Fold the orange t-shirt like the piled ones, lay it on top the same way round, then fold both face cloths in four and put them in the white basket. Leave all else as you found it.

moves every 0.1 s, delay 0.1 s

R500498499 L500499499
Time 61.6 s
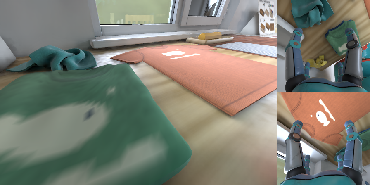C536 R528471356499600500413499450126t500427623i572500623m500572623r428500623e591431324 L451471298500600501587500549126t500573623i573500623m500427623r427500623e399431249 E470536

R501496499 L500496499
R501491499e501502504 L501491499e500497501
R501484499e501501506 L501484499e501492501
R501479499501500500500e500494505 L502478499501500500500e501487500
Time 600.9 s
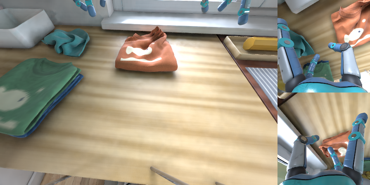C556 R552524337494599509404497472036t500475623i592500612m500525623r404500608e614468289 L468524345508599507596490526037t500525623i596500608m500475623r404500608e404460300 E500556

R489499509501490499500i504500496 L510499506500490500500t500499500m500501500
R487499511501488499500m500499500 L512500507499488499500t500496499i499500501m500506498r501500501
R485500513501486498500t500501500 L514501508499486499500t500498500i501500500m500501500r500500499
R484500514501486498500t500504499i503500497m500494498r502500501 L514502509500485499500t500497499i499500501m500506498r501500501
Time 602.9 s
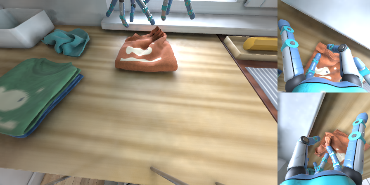C556 R526536361499600508460507409028t500479624i592500612m500520623r406500610e574474302 L491542363502600508540491591026t500519623i594500611m500481623r404500608e447474302 E500556

Rr498500498 Li502500498
Ri502500498
Ri502500498
Li502500498
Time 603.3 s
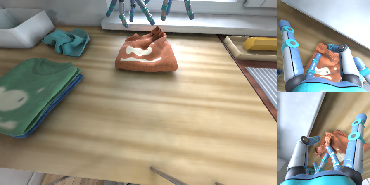C556 R525536361499600509460507409028t500479624i591500613m500520623r406500611e574474302 L491542363502600508540491591026t500520623i593500611m500481623r404500608e446474302 E500556

R500498500
Ri504500497
Li502500498
hold
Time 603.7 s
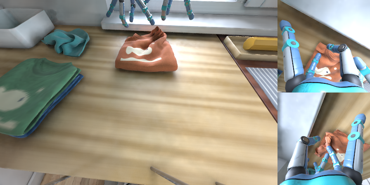C556 R526536361499600509460507409028t500479624i591500613m500520623r406500611e574474302 L491542363502600508540491591026t500520623i592500612m500481623r404500608e446474302 E500556

Ri503500497 Li504500496
R500499498i503500497m500501500 L500500499
R500501497i503500497 L500503499
R500504496t500499499m500502500 L501506498
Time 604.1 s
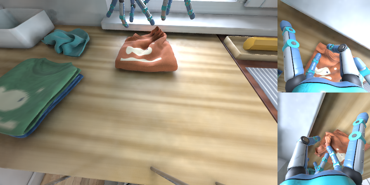C556 R525536361499600509460507409028t500479624i593500612m500521623r406500611e574474302 L491542363502600508540491591026t500520623i592500612m500481623r404500608e447474302 E500556

R499506495 L501507498
R499507494t500497499m500503500 L500509499500499500500
R499509494500499499500t500498500 L499511499
R500510495t500498500m500502500 L500511498
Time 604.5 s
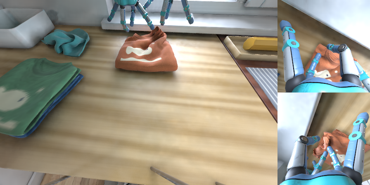C556 R525539359499600509460507409032t500477623i593500611m500523623r406500611e575476302 L491547363502600508539491592026t500520623i592500612m500481623r404500608e448477301 E500556

R499511497 L500510498
R500512498 L500508499
R500512499 L500508499
R500512499 L500508499
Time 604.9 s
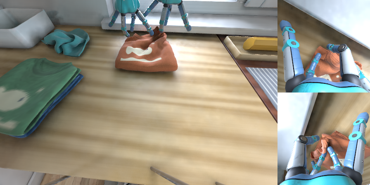C556 R525545358500600508461508408035t500476623i593500611m500524623r406500611e574479301 L491551362502600508539491592026t500520623i592500612m500481623r404500608e450480300 E500556

R500512499 L500507499
R500512499 L500505499
R500510500e497503499 L500503499
R500508499 L499502500
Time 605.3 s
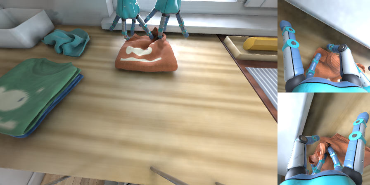C556 R525551358500600508461508408035t500476623i593500611m500524623r406500611e573482301 L491555362502600508539492592026t500520623i592500612m500481623r404500608e453482298 E500556

R500505500 L500501500m500499500
R500503499 L501500499
hold
hold
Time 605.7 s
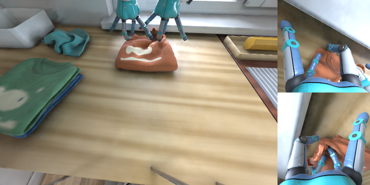C556 R525553358500600509461508408035t500476623i593500611m500524623r406500611e572483301 L491555363502600508539492592025t500520623i592500612m500481623r404500608e455483298 E500556

Rm500501500 Lm500498500
hold
Rt500502499m500497499 Lt500497499m500503499r501500501
R500499499t500508497i501500499m500487495r499500499 Lt500493497i502500498m500508497r503500503
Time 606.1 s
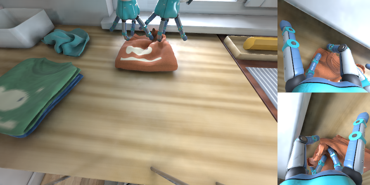C556 R525553358500600509461508408035t500476623i593500611m500525623r406500611e572483301 L491555363502600508539492592025t500519623i592500612m500481622r404500608e455483298 E500556

Rt500503499i503500497m500495498r498500498 L499499498t500498499i504500496m500502500r500500501
Rt500509497i501500499m500487495r500500499 Lt500494498i502500498m500507497r503500502
Rt500513494i498500501m500482491r502500502 Lt500503502i506500495m500496503r499500499
Rt500510496i496500503m500486494r504500503
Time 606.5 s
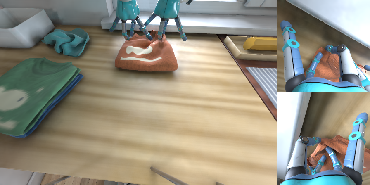C556 R525553358500600509461508408016t500484620i592500612m500513619r408500612e572483301 L491556362502600508539492592013t500514621i591500613m500487620r407500611e453483298 E500556

Rt500508497i496500503m500490495r505500503 Lt500502501i504500496m500498501r497500497
Rt500502501i497500502m500498501r505500503 L500499499t500501500m500498501r497500497
Rr506500504 Lt500498499m500502499r498500498
R500499499t500501501m500500502r506500503 L500499498t500493497i498500502m500508496r499500499
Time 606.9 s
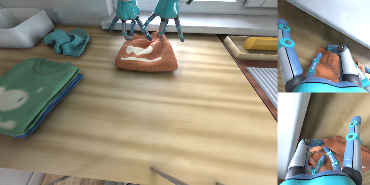C556 R525553358500600509461508408003t500490619i584500618m500506617r414500616e572483301 L491556362502600508539492592018t500517623i595500609m500485622r406500611e453483298 E500556

Rt500501501i501500499m500501502r506500503 Lt500498499i501500500m500502499r498500498
Rt500501501i503500498m500502502r504500502 L499499499t500494497i497500503m500509496r499500499
Rt500500501i505500497m500502502r501500501 Lt500504502i501500499m500494503r497500497
Rt500499501i506500496m500502502r498500499 Lt500498499i499500500m500503499r498500498
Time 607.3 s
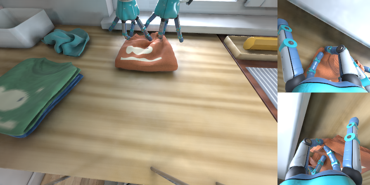C556 R525553358500600509461508408005t500489621i582500619m500508619r420500620e572483301 L491556362502600508539492592007t500511620i595500610m500491619r407500612e452483299 E500556

Rt500497501i505500496m500504502r492500495 Lt500502503i502500498m500495504r496500497
Rt500495501i508500493m500507502r489500493 Lt500496499i501500499m500505498r497500498
Rt500495501i507500495m500507502r489500492 Lt500489494i499500500m500516491r500500499
Ri508500493r491500493 Lt500502501i502500498m500496502r497500498
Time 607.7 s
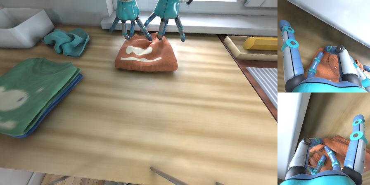C556 R525553358500600509461508408014t500485622i590500614m500513622r412500615e572483301 L491556362502600508539492592006t500511621i593500612m500491620r406500611e452483299 E500556

Rm500504502r494500495 Li502500498
R500499498t500502500i503500498m500499500 L500499498t500504503i505500495m500494504
Rt500508496i499500501m500489495r501500501 Lt500497499i504500497m500504498r502500502
Rt500503499i501500500m500495498r499500500 Lt500499500i505500495m500501500r499500500
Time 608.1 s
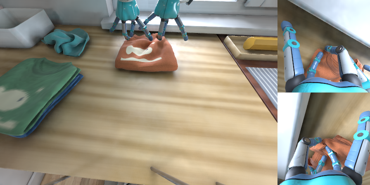C556 R525553358500600509461508408017t500484623i596500609m500515622r405500609e572483301 L491556362502600508539491592010t500512623i591500613m500490622r404500609e452483299 E500556

Rt500507496i497500503m500489494r503500502 Lt500501501i503500497m500497502
Rt500499501i501500499m500501501r499500499 Lt500500501i503500497m500499501
Rt500508496i498500502m500488494r501500501 L500498498t500494498i499500501m500506497r501500501
R499498499t500516489i497500503m500478484r501500501 Lt500498499i501500499m500502499r499500499
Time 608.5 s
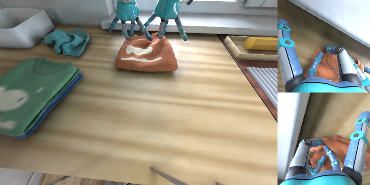C556 R525553358500600509461508408005t500489621i595500610m500508619r407500612e572483301 L491556362502600508539492592007t500511623i595500609m500491622r405500610e452483299 E500556

Rt500519487i495500504m500475480r504500503 L499499499t500501501i501500499m500497502
Rt500516490i494500505m500480484r506500504
Rt500518488i495500504m500477482r505500504 Lt500502501
R500499499t500520485i495500503m500474477r506500504 Lt500497498i500500501m500503498r499500499
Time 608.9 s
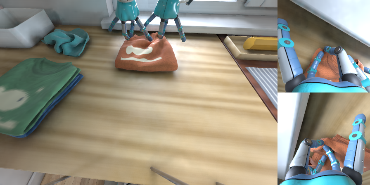C556 R525553358500600509461508408000t500491620i589500615m500505618r412500615e572483301 L491556361502600508539491592006t500510623i596500609m500491622r405500610e451483299 E500556

Rt500522483m500471474r506500504 Lt500498500i501500500m500501501
Rt500523481i497500502m500470471r503500502 L499499498t500494497i499500501m500506497
Ri495500503r503500501 Lt500488493i497500503m500517489r501500501
Rt500524481i495500503r502500501 Lt500501501i500500499m500498501r498500498
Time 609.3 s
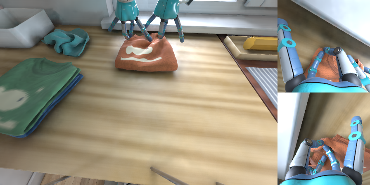C556 R525553358500600509461508408000t500491620i585500617m500505619r417500619e572483301 L491556361502600508539492592000t500506621i596500609m500495621r406500610e450482299 E500556

Ri497500502r502500501 Lt500496498i499500501m500506497r499500499
Ri498500501r504500502 Lt500501502i502500498m500497503r498500498
R500499498r503500502 L500498498t500498502m500500503
Rr503500501 Lm500501502
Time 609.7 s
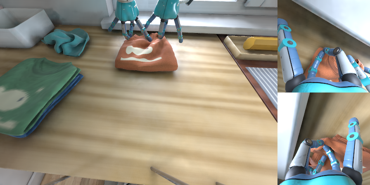C556 R525553358500600509461508408000t500492620i580500620m500505619r420500620e572483301 L491556361502600508539492592000t500506622i596500609m500495622r406500611e450482299 E500556

Ri499500500 Lt500495500i501500499m500504502
Lt500493499m500506502
Ri498500501r502500501 L500500499m500507501
Ri497500501 L500501499t500486491i501500499m500519489r499500499
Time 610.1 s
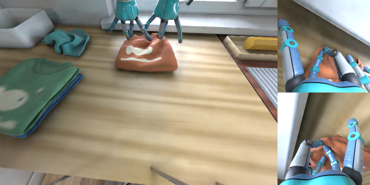C556 R525554357500600509461508408000t500492620i579500621m500505619r423500621e572483301 L491555361502600508539491592000t500506626i594500610m500496626r406500611e449482300 E500556

Lt500473480i499500501m500537472r501500501
Lt500464467i496500503m500548450r503500503
Lt500465469i494500504r505500504
Li494500504r506500504
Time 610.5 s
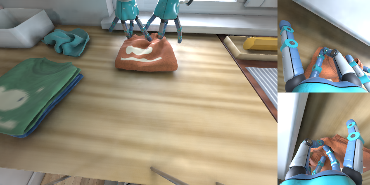C556 R525554357500600509461508408000t500492620i576500622m500505619r424500622e572483301 L491555361502600508539491592000t500504624i591500613m500498626r408500613e449482300 E500556

Li494500504r505500504
Li494500504r505500503
Li494500503r505500503
Li494500503
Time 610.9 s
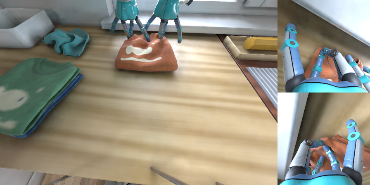C556 R525554357500600509461508408000t500492620i576500622m500505619r425500622e572483301 L491555361502600508539491592000t500504624i584500618m500498626r414500617e449482300 E500556

Li494500503r505500503
Li495500503r505500503
Li496500502
hold
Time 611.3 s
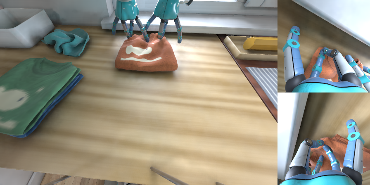C556 R525554357500600509461508408000t500492620i576500622m500505619r425500622e572483301 L491555361502600508539491592000t500504624i577500621m500498626r418500619e449482300 E500556

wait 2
R500496500 L500499498
R501494499 L500497497
R501492499 L499494496
R501490498 L499490496m500548449r502500501
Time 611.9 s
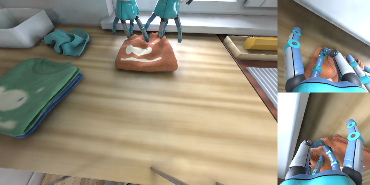C556 R525553357500600509461508408000t500492620i576500622m500505619r425500622e573482301 L491555361502600508539491592000t500504624i575500622m500498626r419500620e448482300 E500556

R501488498 L500487496t500467470
R501487497 L500485495500501499500r502500501
R501486496500501501500 L500485494499501499500
R501486495499501502500 L499485494
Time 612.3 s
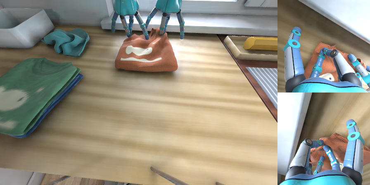C556 R525548357500600509461508408000t500492620i576500622m500505619r425500622e575480301 L491550359503600508540491591000t500504624i575500622m500498626r421500620e443478302 E500556

R501487494499501502500 L500486493498501499500
R501488493499501502500 L501486493498501498500r501500500
R500489492 L501487494t500500499i507500496m500499498r496500497
R501491493499501501500 L501489495499501499500t500501499i513500493m500498497r490500494
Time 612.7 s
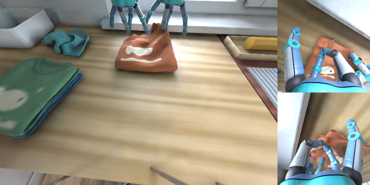C556 R525543354497600508459506409000t500492620i576500622m500505619r425500622e579478301 L491545357505600506541493591000t500504624i575500622m500498626r422500621e438475303 E500556

R500493494 L500491496i515500491r487500492
R500494495499500501500 L500494496499500499500t500493495i508500495m500509492r493500496
Lt500495497i497500502m500507495r503500502
L500498499t500497498i496500503m500506496r503500502
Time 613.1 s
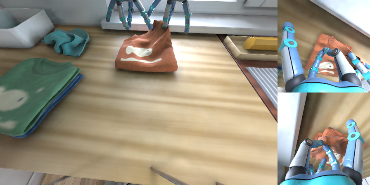C556 R526541352496600507458504409000t500492620i576500622m500505619r425500622e582477301 L491541355506600505541493591000t500505623i589500614m500495624r411500614e436473304 E500556

Li497500502r502500501
hold
hold
R500497498 Li501500499
R500496497 L500498500t500498498m500505497
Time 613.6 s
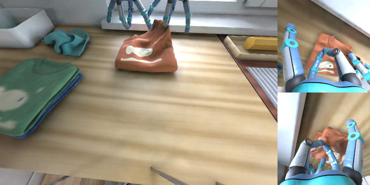C556 R526540352495600506458504409000t500492620i576500622m500505619r425500622e582477301 L491541355506600505541493591000t500504623i585500617m500495624r414500616e436473304 E500556

R500494495 L500498501t500500499i503500498m500502498r497500498
R501492494 L500498501t500505500i507500495m500497499r493500495
R501490493499500501500 L500498501t500511500i508500494m500490500r491500493
R501490493 L499498502t500508501i508500494m500493501r492500494
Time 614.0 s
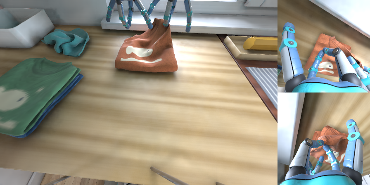C556 R526539350495600506459504409000t500492620i576500622m500505619r425500622e583476301 L491541355506600505541493591000t500506622i588500615m500494623r411500614e437473304 E500556

R500490493 L499498503t500508501m500490501
R500490492 L500497502t500505500
R501489492499500501500 L500497502t500505500m500493500
R501489493 L499498502500501501500t500504500
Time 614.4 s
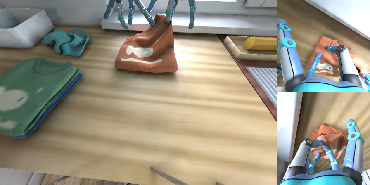C556 R526535347494600505459503409000t500492620i576500622m500505619r425500622e586474300 L491541357506600504541493591019t500516623i596500609m500484624r403500608e438473303 E500556

R500491493 L499498502t500504501m500496500
R500493494e503493500 L499498502t500503500m500497500
R501493495 L500498501
R500494496 Lr499500499
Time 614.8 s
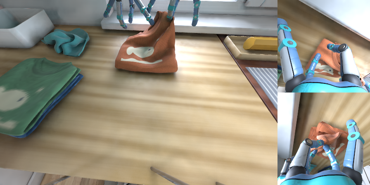C556 R526532345494600505458501409000t500492620i576500622m500505619r424500622e588472300 L490541358505600504542494591029t500521623i596500609m500479623r403500608e439473303 E500556

hold
Lr499500499
Lr499500499
L500498500
hold
Lt500499500
R500500501 L500498498500498500500
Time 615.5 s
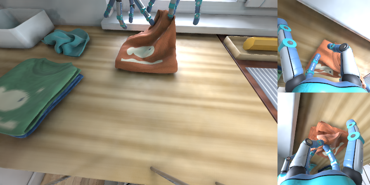C556 R526531344494600505458501409000t500492620i576500622m500505619r425500622e589472300 L490541358505600504543494590031t500522623i596500609m500478624r403500608e439473303 E500556

R501501504 L500499497499498500500t500501500m500501499r501500501
R501502507 L500500495498498501500t500499500
R502503509501499500500 L501501494498498501500t500500501
R502505510 L502503494498497501500t500495498m500507497r501500501
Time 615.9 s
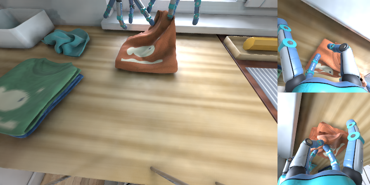C556 R526532346493600504459501409000t500492620i576500622m500505619r425500622e588472300 L490541357505600503541495591030t500522623i596500609m500479623r403500608e439473303 E500556

R502507509501499500500 L502505493497497501500t500499500m500501500r501500500
R502508508 L503507494497498501500t500494498i499500501m500507498r501500501
R502509506 L504509496498499501500t500502501i500500499m500497502r499500499
R502510504 L505511496498499500500t500496498i499500501m500506498r499500499
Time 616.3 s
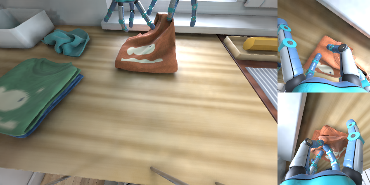C556 R527535350493600505460502409000t500492620i576500622m500505619r425500622e586474301 L491544355504600500537499593023t500518622i596500609m500483622r406500610e442475303 E500556

R502511503 L505513497498499500500t500503501i501500499m500497501r498500498
R501510503 L505513498t500502501m500497501r498500498
R501509502 L503513498
R501507501 L500512499500499500500r497500497
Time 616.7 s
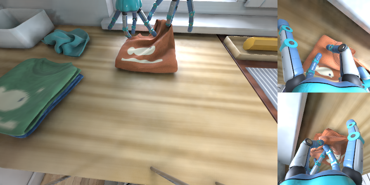C556 R528540352493600505460502409000t500492620i576500622m500505619r425500622e584477300 L493550354503600497536502593023t500519622i595500610m500483622r406500610e447479301 E500556

R500505501 L500510499
R500502500 L500506500500500500500
R500501499 L500505499
hold
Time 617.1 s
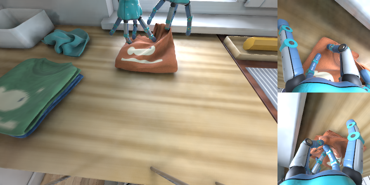C556 R528543353493600505460502409000t500492620i576500622m500505619r425500622e583478300 L494555354503600496536502593026t500520623i595500610m500481623r406500610e451482299 E500556

hold
R500498500 Lr497500497
Lm500499501
hold
Lr496500497
L500500499r496500496
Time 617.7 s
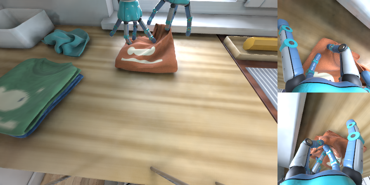C556 R528543353493600505460502409000t500492620i576500622m500505619r425500622e583479300 L494555354503600496536502593026t500520623i595500610m500481623r405500610e451482299 E500556

Lr498500498
L500500499r501500500
Lr501500501
L500501499
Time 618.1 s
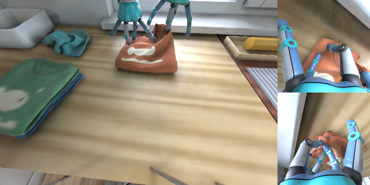C556 R528543353493600505460502409000t500492620i576500622m500505619r425500622e583479300 L494556354503600496536502593026t500520623i595500610m500481623r403500608e451482299 E500556

Lm500498501
L500500499
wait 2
Lt500497499i501500499m500504499
Lt500492497i499500501m500512495r504500503
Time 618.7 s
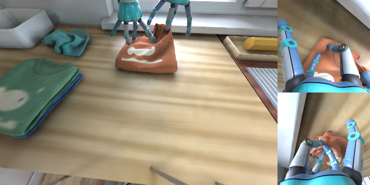C556 R528543353493600505460502409000t500492620i576500622m500505619r425500622e583479300 L494556354503600496536502593026t500520623i595500610m500481623r404500608e451483299 E500556

Lt500488494i496500503m500518491r505500504
L500500499t500490495i494500505r505500504
L500500499t500496499i494500504m500506498r505500504
Lt500502502i495500504m500498503r505500504
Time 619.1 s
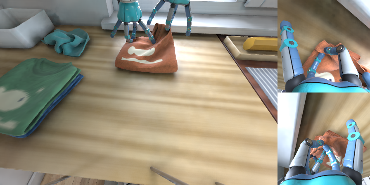C556 R528543353493600505460502409000t500492620i576500622m500505619r425500622e583479300 L494556354503600496536502593000t500509618i591500613m500495616r408500612e451483299 E500556

L500500499t500503502i495500504m500495503r505500504
Lt500503502m500496503r506500504
Lt500502502i501500499m500496503
L500500499t500503503i504500497m500496503r503500502
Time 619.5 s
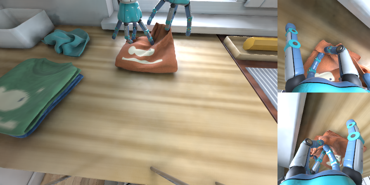C556 R528543353493600505460502409000t500492620i576500622m500505619r425500622e583479300 L494556354503600496536502593005t500511620i585500617m500493619r413500616e452483299 E500556

Li505500496r499500500
Li503500498m500496502r497500498
Li502500498
Lt500505502i503500497m500494503r497500497
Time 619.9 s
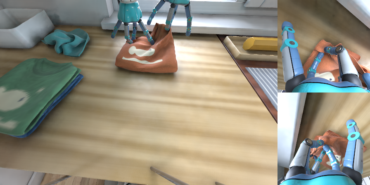C556 R528543353493600505460502409000t500492620i576500622m500505619r425500622e583479300 L494556354503600496536502593005t500510621i590500614m500492620r412500615e452483299 E500556

Lt500506502i503500497m500492503r493500494
Lt500507502i504500497m500492503r491500493
Lt500506502m500491503r491500493
Lt500506503i504500497m500491504r493500493
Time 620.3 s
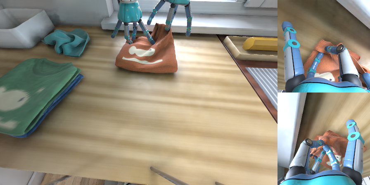C556 R528543353493600505460502409000t500492620i576500622m500505619r425500622e583479300 L494556354503600497536502593011t500513621i591500613m500489621r409500613e452483299 E500556

Lt500500501i504500496m500498501r496500497
L500500498t500496499i502500498m500505499r500500499
Lt500492496i498500502m500510495r503500503
Lt500494497i496500503m500508496r505500504
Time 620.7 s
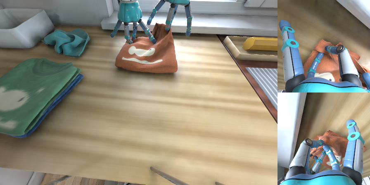C556 R528543353493600505460502409000t500492620i576500622m500505619r425500622e583479300 L494556354503600497536502593008t500512621i592500612m500491620r406500610e452483299 E500556

Lt500493497i495500504m500508496r505500504
Lt500496498i495500503r505500504
L500500499i495500503m500505498r505500504
Lt500497499i496500503m500503499r506500504
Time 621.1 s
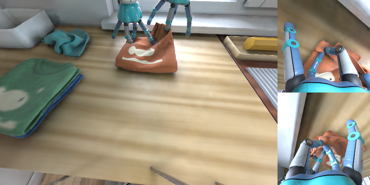C556 R528543353493600505460502409000t500492620i576500622m500505619r425500622e583479300 L494556354503600496536502593000t500509620i586500616m500495618r410500614e452483299 E500556

Lt500499500i494500503m500501500
Lt500500501i496500502m500499501
L500501499t500497499i499500500m500503499r504500502
Lt500496498i497500501m500505498r505500503
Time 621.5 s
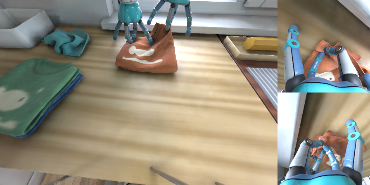C556 R528543353493600505460502409000t500492620i576500622m500505619r425500622e583479300 L494557354503600496536502593001t500509621i581500619m500495619r415500617e452483299 E500556

L499500499t500491495m500511493r505500503
Lt500488493i496500502m500515490r505500503
Lt500482487m500523481
Lt500480485i498500501m500525478r504500502
Lt500477482m500529473
